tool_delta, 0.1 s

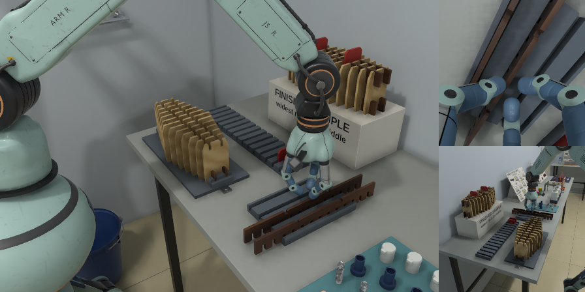R 160 509 657, 0 100 0, -51 0 86, 16, tips 0 -16 147, 14 8 146, -14 8 147. Base. Camera 579, -3 52 86, 100 5 0

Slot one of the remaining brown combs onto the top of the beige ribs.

R500500513500500500499t500500500i500500500m500500500
